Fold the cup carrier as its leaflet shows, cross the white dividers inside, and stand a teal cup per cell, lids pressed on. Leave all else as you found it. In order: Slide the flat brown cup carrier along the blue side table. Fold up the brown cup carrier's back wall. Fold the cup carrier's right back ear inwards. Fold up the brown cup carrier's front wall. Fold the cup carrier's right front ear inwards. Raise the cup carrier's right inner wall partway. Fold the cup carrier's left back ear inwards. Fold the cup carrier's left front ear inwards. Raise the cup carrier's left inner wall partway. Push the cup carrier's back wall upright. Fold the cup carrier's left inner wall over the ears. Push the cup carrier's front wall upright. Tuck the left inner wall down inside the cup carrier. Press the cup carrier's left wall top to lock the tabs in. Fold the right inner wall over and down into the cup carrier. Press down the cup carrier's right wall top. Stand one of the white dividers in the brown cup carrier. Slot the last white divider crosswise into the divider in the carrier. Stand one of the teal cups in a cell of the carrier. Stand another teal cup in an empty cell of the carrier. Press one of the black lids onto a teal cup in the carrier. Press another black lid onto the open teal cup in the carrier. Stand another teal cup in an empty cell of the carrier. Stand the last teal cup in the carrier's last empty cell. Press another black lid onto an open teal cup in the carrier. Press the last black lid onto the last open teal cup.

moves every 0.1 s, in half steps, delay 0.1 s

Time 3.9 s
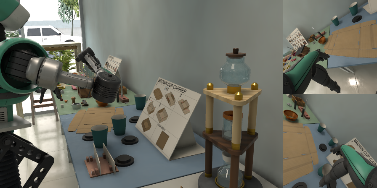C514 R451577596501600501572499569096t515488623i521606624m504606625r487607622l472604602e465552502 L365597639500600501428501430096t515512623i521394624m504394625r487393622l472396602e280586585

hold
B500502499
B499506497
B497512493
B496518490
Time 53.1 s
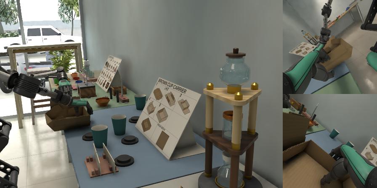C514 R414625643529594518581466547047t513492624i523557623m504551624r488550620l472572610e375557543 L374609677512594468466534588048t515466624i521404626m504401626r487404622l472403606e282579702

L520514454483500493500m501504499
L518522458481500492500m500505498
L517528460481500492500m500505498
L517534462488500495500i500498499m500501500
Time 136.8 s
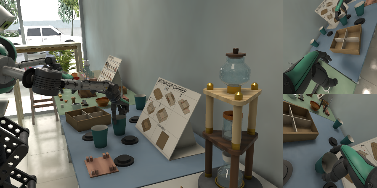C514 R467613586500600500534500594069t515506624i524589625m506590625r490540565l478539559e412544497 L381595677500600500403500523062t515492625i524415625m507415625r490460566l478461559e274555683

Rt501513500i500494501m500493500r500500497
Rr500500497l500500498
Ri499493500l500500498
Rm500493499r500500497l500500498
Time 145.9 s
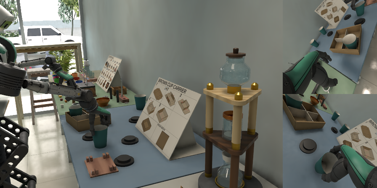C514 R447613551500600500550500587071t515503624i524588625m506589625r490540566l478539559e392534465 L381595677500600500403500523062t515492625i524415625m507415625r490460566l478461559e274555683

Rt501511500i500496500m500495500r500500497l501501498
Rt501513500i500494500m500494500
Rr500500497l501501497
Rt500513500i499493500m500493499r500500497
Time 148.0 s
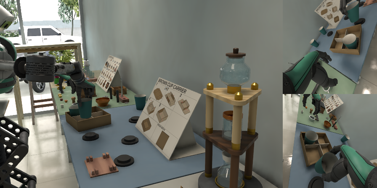C514 R420591601500600500527500596068t515505624i524587625m506588625r490542556l478542551e413530494 L381595677500600500403500523062t515492625i524415625m507415625r490460566l478461559e274555683

R455518580500490500500
R467518559502492500500
R484508527
hold
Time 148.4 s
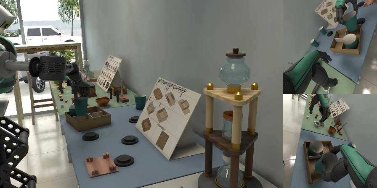C514 R413594614500600500522500598068t515505624i524587625m506588625r490542556l478542551e416533506 L381595677500600500403500523062t515492625i524415625m507415625r490460566l478461559e274555683

hold
hold
hold
R500522500
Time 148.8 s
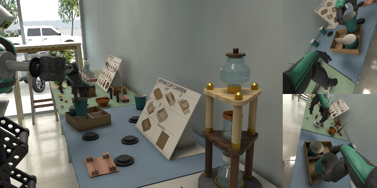C514 R413594614500600500522500598068t515505624i524587625m506588625r490542556l478542551e416533506 L381595677500600500403500523062t515492625i524415625m507415625r490460566l478461559e274555683

R498546500e499516506
R498556498e499520508
R500554498
R500548500
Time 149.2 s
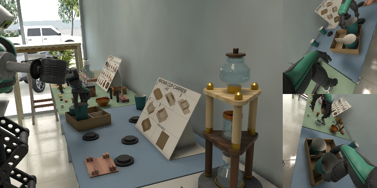C514 R413605614500600500522500598068t515505624i524587625m506588625r490542556l478542551e416537507 L381595677500600500403500523062t515492625i524415625m507415625r490460566l478461559e274555683

R500538500
R500528500
R500520500
R500510500
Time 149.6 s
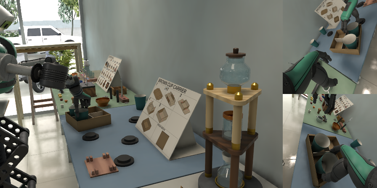C514 R413612614500600500522500598068t515505624i524587625m506588625r490542556l478542551e415541508 L381595677500600500403500523062t515492625i524415625m507415625r490460566l478461559e274555683

hold
hold
R500502498
R500504498
R500504500
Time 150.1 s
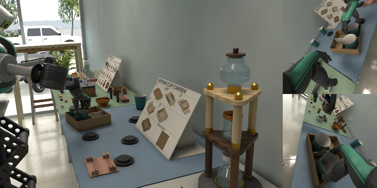C514 R413613614500600500522500598068t515505624i524587625m506588625r490542556l478542551e415542508 L381595677500600500403500523062t515492625i524415625m507415625r490460566l478461559e274555683

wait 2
Rt500510500i500495500m500495500r500501500
R500502498t500503500i500498500m500498500
R500500498t500499500i500501500m500501500r500499500
Rt500499500i500501500m500501500r500499500
R500498500t500498500i500502500m500502500
R500496500t500498500i500502500m500502500
Rt500494500i500507500m500506500r500500501l500499501
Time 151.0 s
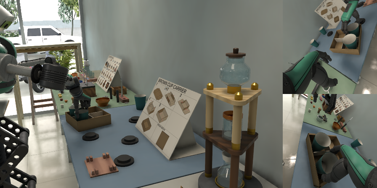C514 R413612614500600500522500598073t515502624i524590625m506590625r490542556l478542551e415542508 L381595677500600500403500523062t515492625i524415625m507415625r490460566l478461559e274555683

R500492500t500490500i500511500m500510500r500498503l500500503
R500476500t500490500i500511500m500511500r500499506l500499504
R500458500r500499504l501497504
R500448500r500500503l501498505
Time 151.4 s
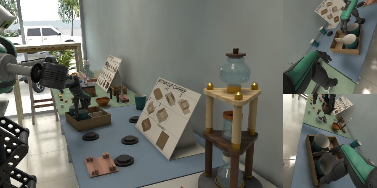C514 R413607614500600500522500598096t515491624i524602625m506602625r490540561l478540555e415539507 L381595677500600500403500523062t515492625i524415625m507415625r490460566l478461559e274555683

R500450500r500500502e504470498
R500470500
Rr500500502l500500502
Rr500500502
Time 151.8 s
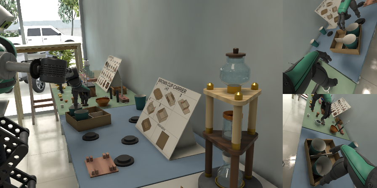C514 R413601614500600500522500598096t515491624i524602625m506602625r491540564l479539559e416535507 L381595677500600500403500523062t515492625i524415625m507415625r490460566l478461559e274555683

hold
R500496500t500503500i500496500m500496500r500500502
R500480500t500509500i500491500m500491500
R503466492t500512500i500488500m500487500
R522480454500504500500t500504501i500499501m500498501
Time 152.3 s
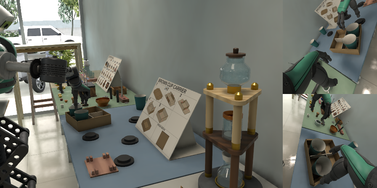C514 R413598614500600500522500598084t515497624i524596625m506596625r491540566l479539560e416534506 L381595677500600500403500523062t515492625i524415625m507415625r490460566l478461559e274555683

R540500412500508500500t500509501i500496501m500495501r499501498l500500498
R551512391500510500500t500501500i500501500m500500501r499500500l501500500e467494398
R553514389500510500500t500505500i500496500m500496500e459492401
R551516393498510500500t500506500i500497500m500496499r500500498l500500498e456492411
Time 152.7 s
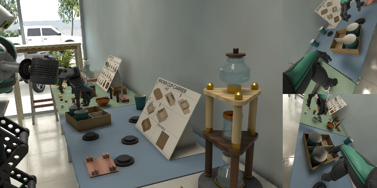C514 R422598595500600501528499596073t515504625i524592626m506591626r490540565l479539559e409532486 L381595677500600500403500523062t515492625i524415625m507415625r490460566l478461559e274555683

R546524402498510500500t500510500i499495500m500495499l500500497e455500426
R530544435t500509500i499495500m500496499r500500497l501500497e472510460
R515568469t500495499i500500499m500501500r500500503l500500502e491518489
R505580490498502500500r500500502l500500502e503528508
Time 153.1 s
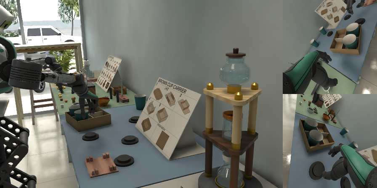C514 R430606577500600500533500594059t515513625i523587626m506587625r490540563l479539556e403534476 L381595677500600500403500523062t515492625i524415625m507415625r490460566l478461559e274555683

R502576498r500500502e507526515
R498546500r500500501l500500501
R498514500
hold
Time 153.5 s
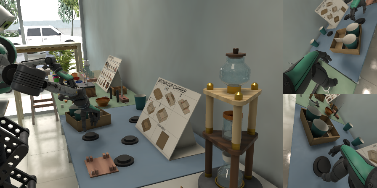C514 R430618577500600500534500594069t515505624i524589625m506589625r490540565l478539559e404538478 L381595677500600500403500523062t515492625i524415625m507415625r490460566l478461559e274555683

hold
hold
hold
R502518500
R502536500
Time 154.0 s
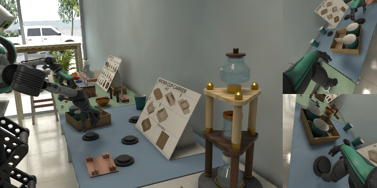C514 R430619577500600500534500594070t515504624i524589625m506589625r490540566l478539559e404539478 L381595677500600500403500523062t515492625i524415625m507415625r490460566l478461559e274555683

R500540500
R500534500
R498518500
R500506500
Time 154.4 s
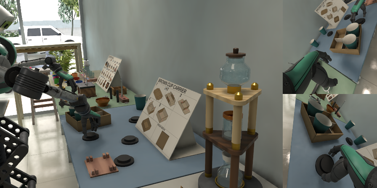C514 R430627577500600500534501594070t515504624i524589625m506589625r490540566l478539559e404542480 L381595677500600500403500523062t515492625i524415625m507415625r490460566l478461559e274555683

hold
hold
R500494500
R500492500
hold
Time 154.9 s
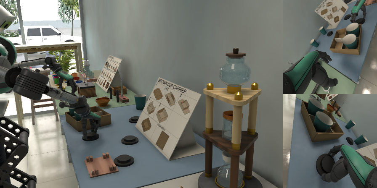C514 R431626577500600500534500594070t515504624i524589625m506589625r490540566l478539559e404542480 L381595677500600500403500523062t515492625i524415625m507415625r490460566l478461559e274555683

hold
hold
Rt500506500i500494500m500495500
hold
Rt500506500i500494500m500495500
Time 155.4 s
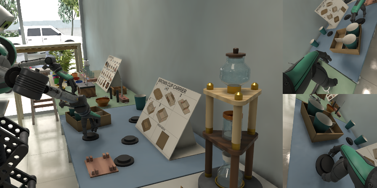C514 R431626577500600500534500594062t515508624i524585625m506585625r490540566l478539559e404541480 L381595677500600500403500523062t515492625i524415625m507415625r490460566l478461559e274555683

Rt500505500i500495500m500495500
Rt500505500i500495500m500495500
Ri500495500m500495500
Rt500504500i500495500m500495500
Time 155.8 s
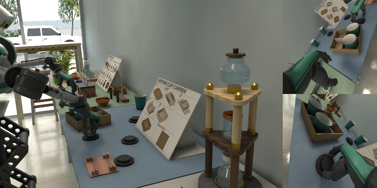C514 R431626577500600500534500594051t515513624i524578625m506579625r490540566l478539559e404541480 L381595677500600500403500523062t515492625i524415625m507415625r490460566l478461559e274555683

Rt500499500i500495500m500495500
Ri500501500m500498500
Rt500505500i500499500
Rt501510499i500498499m500499499r500500498l501500498
Rr500500497
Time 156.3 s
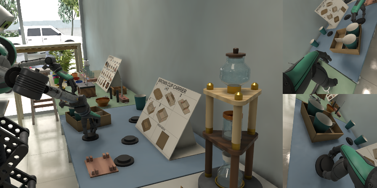C514 R431626577500600500534500594049t515514624i524577625m506578625r490540566l478539559e404541480 L381595677500600500403500523062t515492625i524415625m507415625r490460566l478461559e274555683

Ri500496500m500496499l501500497
Rr500500497
Rt500506500i499495500l500501498
Rt500507500r500501498l500501498
R500478500m500496499r500501498
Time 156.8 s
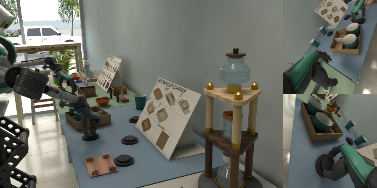C514 R431626577500600500534500594047t515515624i524576625m506577625r490540562l479540556e404541480 L381595677500600500403500523062t515492625i524415625m507415625r490460566l478461559e274555683

R500436500
R500406500t500507499i500496500m500496500r500501499l500500499
R500400498t500506499i500496500m500495500r500501498e492458481
R496412504t500502500m500498501r500499506l500499505
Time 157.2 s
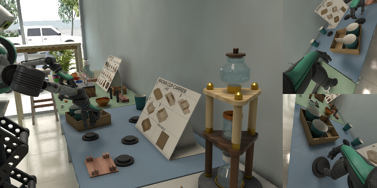C514 R431612577500600500534500594034t515523624i523571625m506572624r490541560l478540554e403535476 L381595677500600500403500523062t515492625i524415625m507415625r490460566l478461559e274555683

R497450506t500502501i500496500m500497501
Ri501496501m500497501
Rt500503500m500495500
R500500500t500504500i500495500m500495500
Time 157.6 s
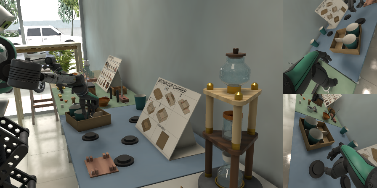C514 R430603577500600500534500594027t516526624i524567626m506568625r490540566l478539559e403532475 L381595677500600500403500523062t515492625i524415625m507415625r490460566l478461559e274555683

Rt499505500i500493500m500495500
Ri500493499m500495500
Rt500504500i500494500m500495500
Rt500504500i500494500m500495500
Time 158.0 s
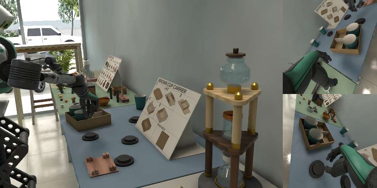C514 R430603577500600500534500594015t515531624i524559625m506562625r490540566l478539559e403532475 L381595677500600500403500523062t515492625i524415625m507415625r490460566l478461559e274555683

Rt500505500i500495500m500495500
Rt500505500i500494500m500495500
Rt500505500i500495500m500495500
Rt500505500m500495500
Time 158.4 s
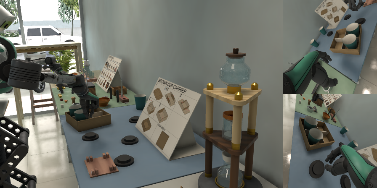C514 R430603577500600500534500594004t515536624i524553626m506556625r490540566l478539559e403532475 L381595677500600500403500523062t515492625i524415625m507415625r490460566l478461559e274555683

R500510498t500496500i500508499m500505500
R500538496t500489500i500514500m500512500
R500564496t500483500i501518500m500518500
R500574496t500482500i499518500m500518500
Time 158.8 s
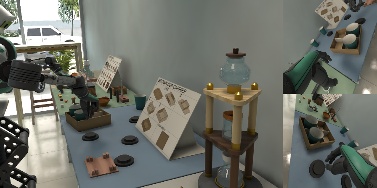C514 R430610577500600500534500594020t515529625i524563626m506565625r490540566l478539559e403535476 L381595677500600500403500523062t515492625i524415625m507415625r490460566l478461559e274555683

R500562496t500482500i499519500m500518500
R500532496t500482500i499520500m500518500
Rt500486500i500515500m500513500
hold
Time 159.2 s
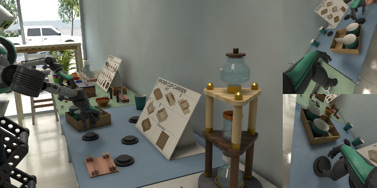C514 R430619576500600500534500594059t515510625i523584626m506584626r490540566l478539559e403539478 L381595677500600500403500523062t515492625i524415625m507415625r490460566l478461559e274555683

hold
Rm500501500
hold
R500506500
R500524500
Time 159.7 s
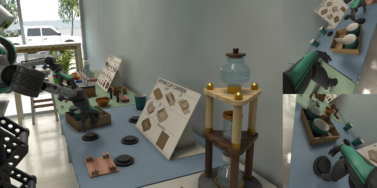C514 R430619576500600500534500594070t515504625i524589626m506589626r490540566l478539559e403539478 L381595677500600500403500523062t515492625i524415625m507415625r490460566l478461559e274555683

R500538500
R500538500
R500530500
R500516500
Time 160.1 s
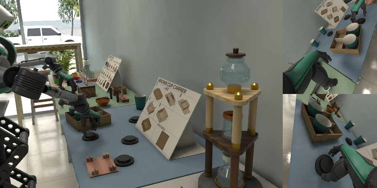C514 R430626576500600500534500594070t515504625i524589626m506589626r490540566l478539559e404542480 L381595677500600500403500523062t515492625i524415625m507415625r490460566l478461559e274555683

hold
hold
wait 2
Rt500503500i500498500m500496500
R500500500t500504500i500497500m500495500
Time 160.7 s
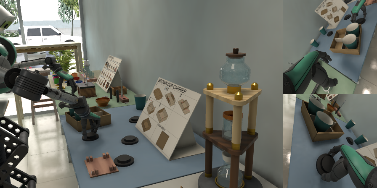C514 R430627576500600500534500594069t515505625i524589626m506588626r490540566l478539559e404542480 L381595677500600500403500523062t515492625i524415625m507415625r490460566l478461559e274555683

Rm500495500
Rt500504500i500497500m500495500
Rt500504500i500497500m500495500
Ri500497500m500495500
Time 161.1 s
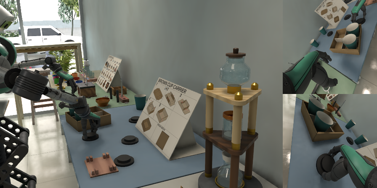C514 R430627576500600500534500594059t515510625i524585626m506582626r490540566l478539559e404542480 L381595677500600500403500523062t515492625i524415625m507415625r490460566l478461559e274555683

Rt500504500i500497500m500495500
Ri500496500m500494500
Rt500499500i500496500m500499500
Ri500496500
R498494500i500495500e502492500
R500458500i500495500e499476490
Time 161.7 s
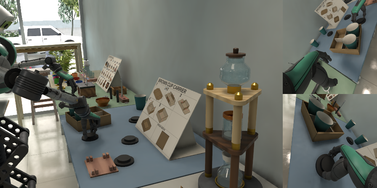C514 R430627576500600500534500594054t515510625i524579626m506579626r490540566l478539559e404542480 L381595677500600500403500523062t515492625i524415625m507415625r490460566l478461559e274555683

R500418500i500494500e494464480
R500398500t500503499i500499499m500498499e490462475
R498398502t500508499i500498499m500496499r500500498l501500499e492460481
R495404510t501513499i500496499m500494499r500500497l501500497
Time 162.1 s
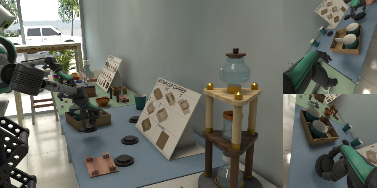C514 R430610576500600500534500594053t515509624i524576626m506578625r490540566l478539559e402534475 L381595677500600500403500523062t515492625i524415625m507415625r490460566l478461559e274555683

R488414527i499494499
R475448554496498502500t501513499i499492499m500493498r500500497
R461482582494498503500r500500497l501500498
R456498594494498503500l501501498
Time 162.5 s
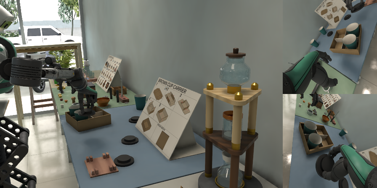C514 R426595585499600498533502594050t515511624i524576625m506576625r490540563l479539557e408531483 L381595677500600500403500523062t515492625i524415625m507415625r490460566l478461559e274555683

R456500596494498503500m500494499r500500497l501501498e543500597
R456498594494498503500r500500497l500500498e537494601
R454498594496498500500
R454500592496500500500r500501497l500500498
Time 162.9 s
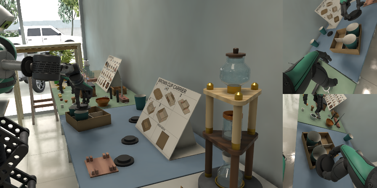C514 R417595606498600493532507595050t515511624i524576625m506576625r490540559l479540554e416531505 L381595677500600500403500523062t515492625i524415625m507415625r490460566l478461559e274555683

R456498594494500503500
R456500594494498503500e501500608
R456502592496498500500r499501499l500501499e493500605
R459514582496498500500e488508589
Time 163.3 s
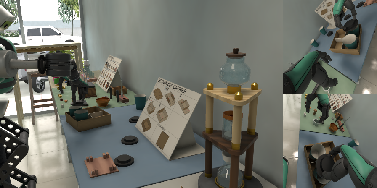C514 R407595626496599489531512594050t515511624i524576625m506576625r491541557l479540552e417531528 L381595677500600500403500523062t515492625i524415625m507415625r490460566l478461559e274555683

R466528565e485518576
R483520538r500502499l500501499
R495506510500500500500
R500500498
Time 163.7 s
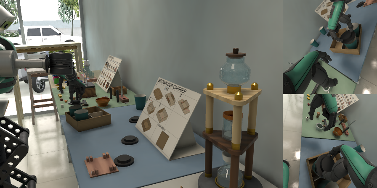C514 R401599638496599487530514594050t515511624i524576625m506576625r490542556l478541551e415534539 L381595677500600500403500523062t515492625i524415625m507415625r490460566l478461559e274555683

hold
hold
R500508500
R500514498
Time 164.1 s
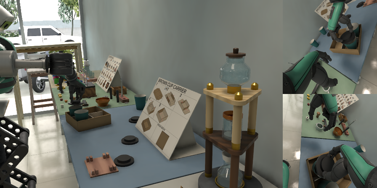C514 R401600638496599487530514594050t515511624i524576625m506576625r490543556l478542551e415534539 L381595677500600500403500523062t515492625i524415625m507415625r490460566l478461559e274555683

R500516498
R500512498
R497506494502500500500
R497504488504500498500
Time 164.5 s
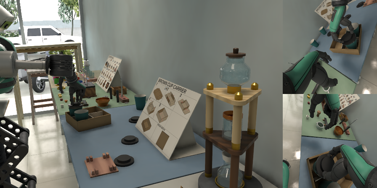C514 R401603637496599487530514594050t515511624i524576625m506576625r490543556l478542551e415536538 L381595677500600500403500523062t515492625i524415625m507415625r490460566l478461559e274555683

R497504486512500495500
R497506488518500494500
R497508490516500497500
R499508494512500497500
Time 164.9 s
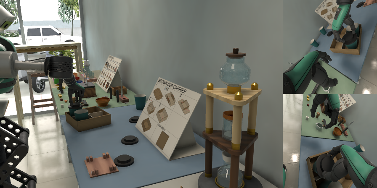C514 R401604635499600496530504595050t515511624i524576625m506576625r490543556l478542551e416538532 L381595677500600500403500523062t515492625i524415625m507415625r490460566l478461559e274555683

R500506498
hold
R500502498500500500500
hold
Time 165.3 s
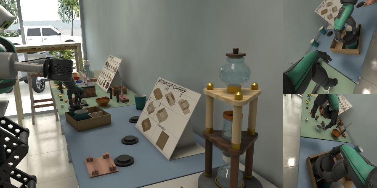C514 R401605635500600500530500595050t515511624i524576625m506576625r490543556l478542551e416539531 L381595677500600500403500523062t515492625i524415625m507415625r490460566l478461559e274555683

hold
R500512500
R500522500
R500528498
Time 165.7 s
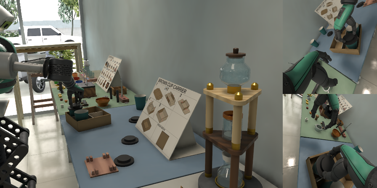C514 R401606635500600501530499595050t515511624i524576625m506576625r490543556l478542551e416540531 L381595677500600500403500523062t515492625i524415625m507415625r490460566l478461559e274555683

R500532496
R500534496
R500530496
R499516494e500498500
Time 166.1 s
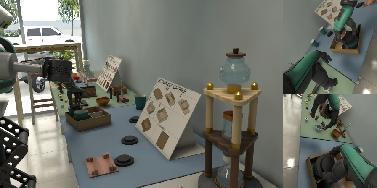C514 R401606636500600501530499595051t515510624i524575625m506575624r490543556l478542551e415540531 L380595677500600500403500523062t515492625i524415625m507415625r490460566l478461559e274555683

R499502494
R500498496
hold
hold
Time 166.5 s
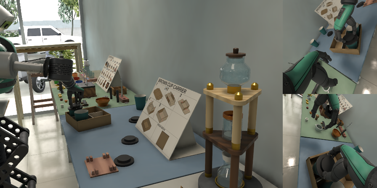C514 R401605635500600500530500595050t515511624i524576625m506576625r490543556l478542551e416539531 L381595677500600500403500523062t515492625i524415625m507415625r490460566l478461559e274555683

R500500498t501511499i499494499
R500498500t500504500i500497500m500498500
Rt500499500i500501500m500501500
R500496500t500499500
